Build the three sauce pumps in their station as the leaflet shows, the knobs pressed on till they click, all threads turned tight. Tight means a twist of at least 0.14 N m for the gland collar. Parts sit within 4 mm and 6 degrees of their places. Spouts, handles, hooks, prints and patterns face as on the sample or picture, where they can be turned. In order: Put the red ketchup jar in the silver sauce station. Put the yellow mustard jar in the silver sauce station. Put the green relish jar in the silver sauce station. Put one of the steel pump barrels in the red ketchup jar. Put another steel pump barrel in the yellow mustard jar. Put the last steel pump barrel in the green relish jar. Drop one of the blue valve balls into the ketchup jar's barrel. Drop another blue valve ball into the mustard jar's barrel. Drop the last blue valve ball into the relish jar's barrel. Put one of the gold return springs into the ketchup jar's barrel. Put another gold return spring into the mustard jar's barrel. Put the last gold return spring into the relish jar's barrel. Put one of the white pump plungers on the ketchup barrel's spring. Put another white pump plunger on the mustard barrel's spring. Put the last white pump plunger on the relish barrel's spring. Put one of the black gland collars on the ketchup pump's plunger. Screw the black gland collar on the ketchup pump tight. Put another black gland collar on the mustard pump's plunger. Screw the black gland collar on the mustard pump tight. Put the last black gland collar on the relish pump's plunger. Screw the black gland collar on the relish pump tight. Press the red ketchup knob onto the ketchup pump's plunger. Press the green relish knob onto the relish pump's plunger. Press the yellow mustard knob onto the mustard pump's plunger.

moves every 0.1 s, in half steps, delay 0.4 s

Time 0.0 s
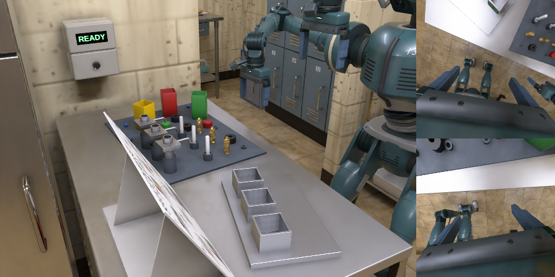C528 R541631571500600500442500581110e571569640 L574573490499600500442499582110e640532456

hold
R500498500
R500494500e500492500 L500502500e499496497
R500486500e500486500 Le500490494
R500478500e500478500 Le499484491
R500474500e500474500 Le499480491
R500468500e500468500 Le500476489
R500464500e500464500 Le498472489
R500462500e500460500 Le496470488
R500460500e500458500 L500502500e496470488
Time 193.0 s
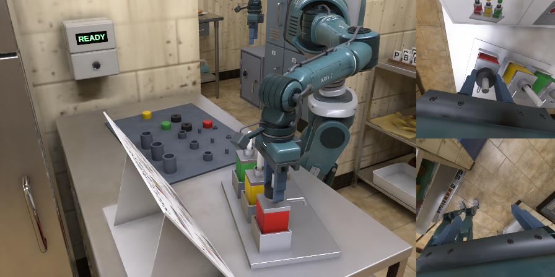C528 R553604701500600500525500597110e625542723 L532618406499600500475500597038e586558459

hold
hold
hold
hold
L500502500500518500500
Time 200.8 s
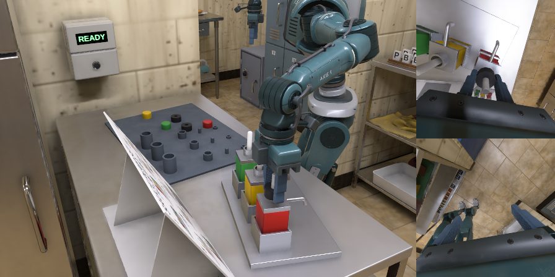C528 R553604701500600500525500597110e625542723 L532619406499600501519501402038e585553459

L500500500500612500500
L500502500500612500500
L500500500500612500500
L500500500500614500500
L500500500500612500500
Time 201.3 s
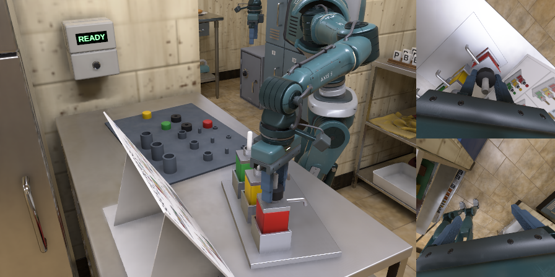C528 R553604701500600500525500597110e625542723 L532619406498600501427499432038e585555459

L500500500500612500500
L500500500502612501500
L500500500502590501500
L500500500500560500500
L500500500500544500500
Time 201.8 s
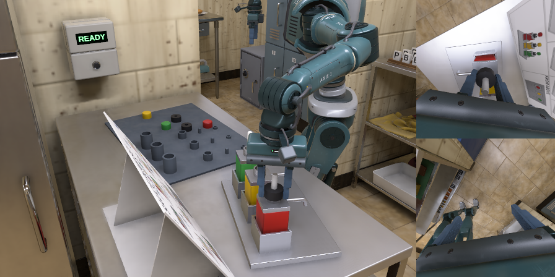C528 R553604701500600500525500597110e625542723 L532619406499600500404499528038e585555459

L500500500500538500500
L500500500500536500500
L500500500500538500500
L500500500500558500500e499510497
L499500502500588500500
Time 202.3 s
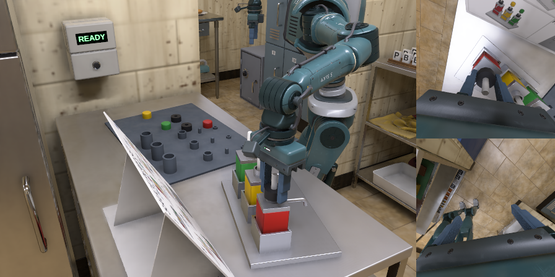C528 R553604701500600500525500597110e625542723 L533619406499600500447499585038e585555459

L500500500500606500500
L500500500500612500500
L500500500501612498500
L499500502501612498500
L499500502500612500500
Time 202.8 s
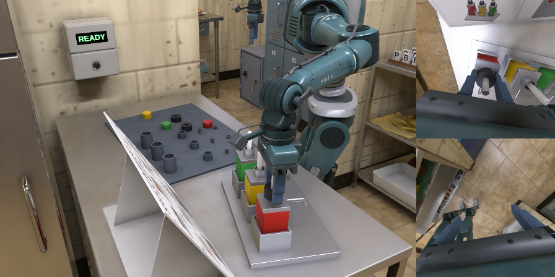C528 R553604701500600500525500597110e625542723 L533619406498600500495500600038e586556459

L500500500500612500500
L500500500500592500500
L500500500500562500500
L502500501500542500500
L502500501500536500500
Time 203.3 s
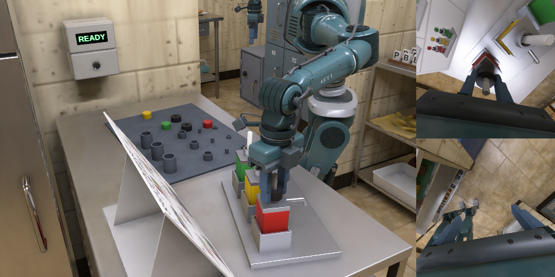C528 R553604701500600500525500597110e625542723 L532619406498600500583501556038e586557459

L500500500500536500500
L500500500501538498500
L500500500500560500500
L502500501500586500500
L502500501500572500500
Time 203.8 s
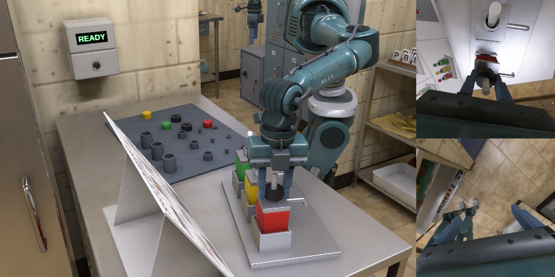C528 R553604701500600500525500597110e625542723 L532620406498600500600502500038e586557459

L502500501498534499500
hold
L500500500500502500500
hold
hold
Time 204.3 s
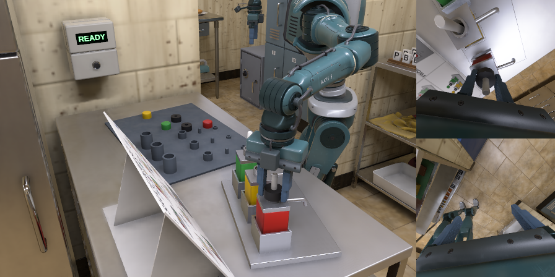C528 R553604701500600500525500597110e625542723 L532620406498600501585502447038e585557459

L500500500500500500510
hold
hold
hold
L500500500500498500500
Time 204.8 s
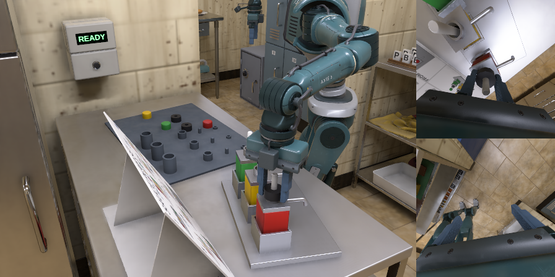C528 R553604701500600500525500597110e625542723 L532620406498600501583502444038e585557459

L500500500500466500500e503506499
L500500500500422500500
L500500500500396500500
L500500500500390500500
L502500501501388498500
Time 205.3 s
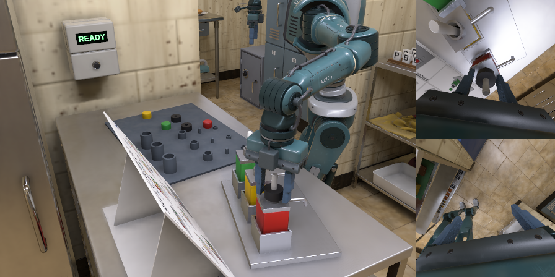C528 R553604701500600500525500597110e625542723 L532620406498600501584502446048e585557459

L500500500501388498500
L500500500500388500500
L500500500500388500500
L500500500500388500500
L498500499500390500500e500504500
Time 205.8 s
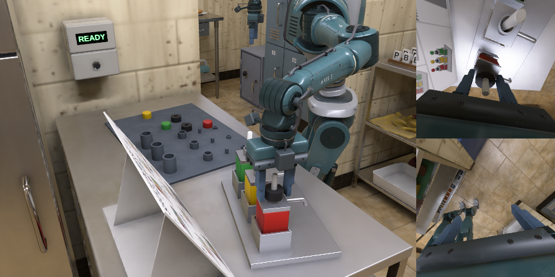C528 R553604701500600500525500597110e625542723 L533620406499600501593501538048e585557459

L500500500500388500500
L500500500500388500500
L500500500500388500500
L500500500500388500500
L500500500500388500500
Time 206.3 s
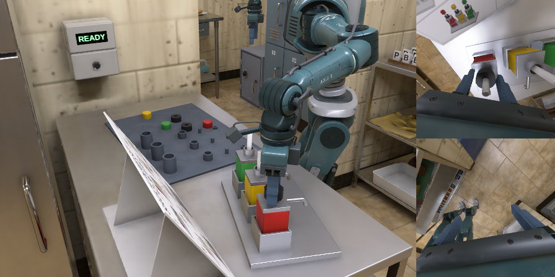C528 R553604701500600500525500597110e625542723 L532620406498600500516500599048e585556459

L500500500500388500500
L500500500500388500500
L499500502500388500500
L500500500500388500500
L500500500500388500500e502502501
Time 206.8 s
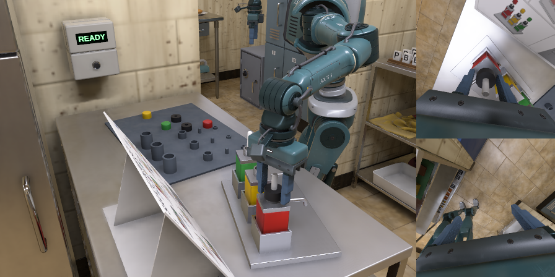C528 R553604701500600500525500597110e625542723 L532620406499600500424499565048e585556459

L500500500500388500500
L500500500500388500500
L500500500500388500500
L500500500500388500500
L500500500500388500500
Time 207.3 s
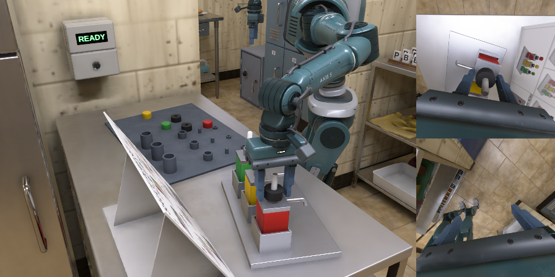C528 R553604701500600500525500597110e625542723 L532620406499600500405499468048e585555459

L500500500500388500500
L500500500500388500500
L500500500500390500500e502500501
L500500500500422500500
L500500500500464500500
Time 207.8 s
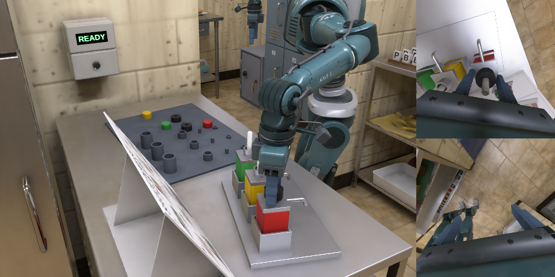C528 R553604701500600500525500597110e625542723 L532620406499600501479500402048e584554459

hold
L500500500500500500485
hold
hold
hold
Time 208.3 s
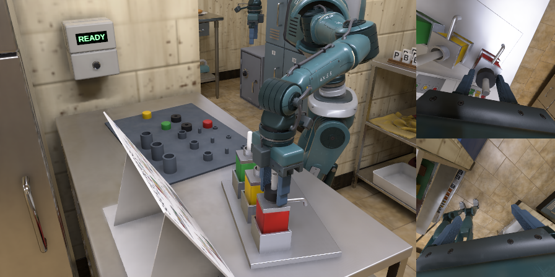C528 R553604701500600500525500597110e625542723 L532620406499600501544501410048e584553459

L500500500500502500500
L500500500500532500493
L500500500500576500504
L500500500500604500500
L500500500499612502500
L500500500499612502500
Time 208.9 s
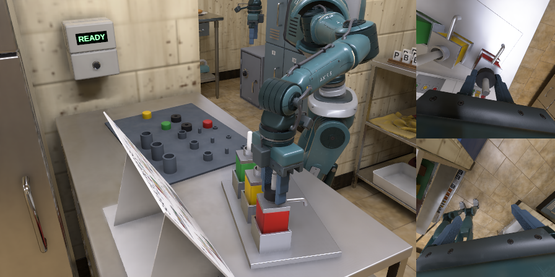C528 R553604701500600500525500597110e625542723 L532620406499600501543501410038e584553459

L500500500500612500500
L500500500500612500500
L500500500500612500500
L500500500500612500500e503510499
L500500500500612500500
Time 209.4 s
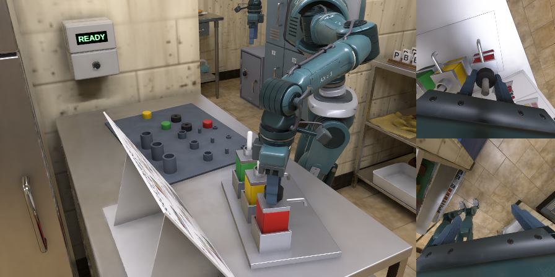C528 R553604701500600500525500597110e625542723 L532620406498600500459500409038e585554459

L500500500502612501500
L500500500502612501500
L500500500500612500500
L500500500500612500500
L500500500500612500500
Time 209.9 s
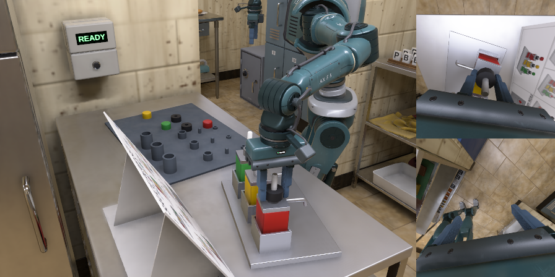C528 R553604701500600500525500597110e625542723 L532620406499600500401499488038e585555459

L500500500500612500500
L500500500500612500500
L500500500500612500500
L500500500500612500500
L502500501500612500500
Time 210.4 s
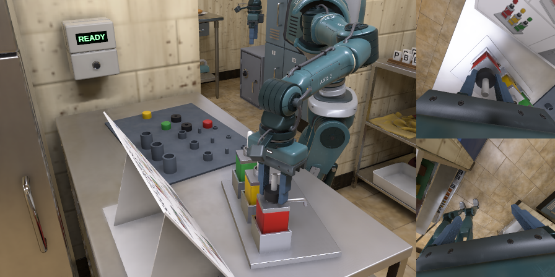C528 R553604701500600500525500597110e625542723 L532620406499600500438499579038e585556459

L502500501500612500500e501508498
L500500500500612500500
L500500500501612498500
L500500500500612500500
L502500501500612500500
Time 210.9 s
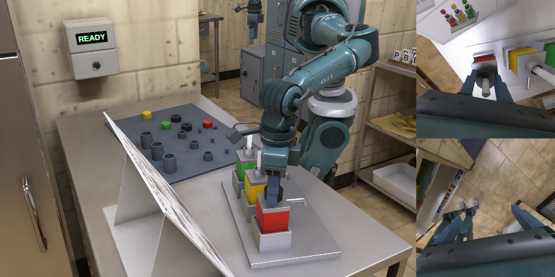C528 R553604701500600500525500597110e625542723 L532620406498600500535501593038e585556459

L502500501500612500500
L500500500500612500500
L500500500500612500500
L500500500500580500500
L500500500500536500500
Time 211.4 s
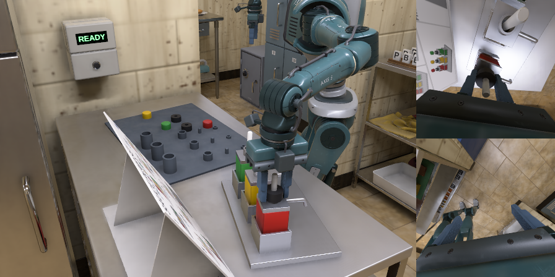C528 R553604701500600500525500597110e625543723 L532620406498600501598502518038e585557459

hold
hold
L502500501500498500510
hold
hold
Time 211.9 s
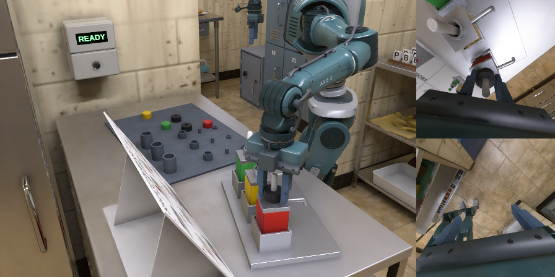C528 R553604701500600500525500597110e625543723 L532620406498600501583502444038e585557459

hold
hold
L498500499500468500500
L498500499500424500500
L500500500500398500500e503502499
L500500500500392500500
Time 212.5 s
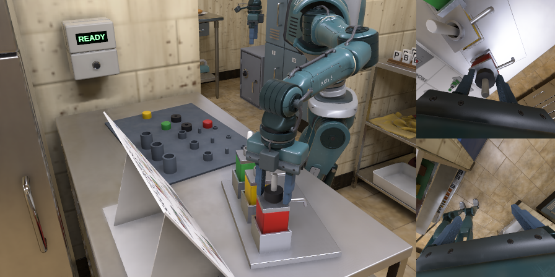C528 R553604701500600500525500597110e625543723 L533620406498600501583502445048e585557459

L500500500500392500500
L500500500501390498500
L500498500500390500500
L500500500500392500500
L502500501500390500500
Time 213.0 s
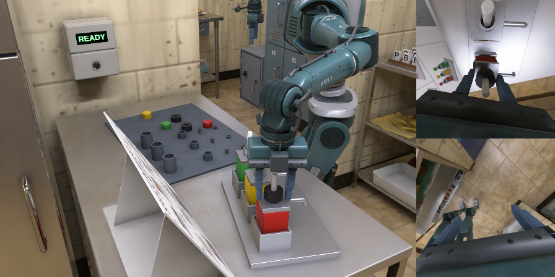C528 R553604701500600500525500597110e625542723 L532620406498600501600502507048e585557459

L500500500501390498500e500506500
L500500500501390498500
L497500501500390500500
L500500500500392500500
L500500500500392500500
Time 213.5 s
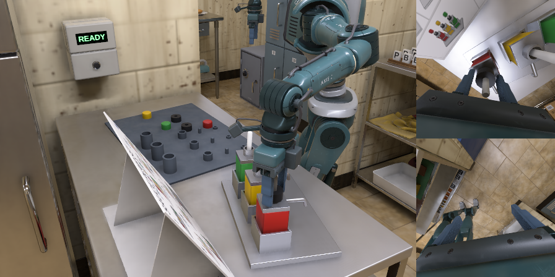C528 R553604701500600500525500597110e625542723 L532620406498600500548501588048e585556459

L500500500500390500500
L500500500500390500500
L502500501500390500500
L502500501500390500500
L500500500500390500500
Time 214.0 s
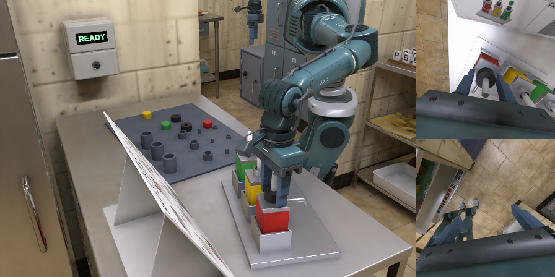C528 R553604701500600500525500597110e625542723 L532620406499600500451499587048e585556459

L498500499500390500500
L500500500500390500500
L500500500500392500500
L500500500500392500500e502502501
L500500500500390500500
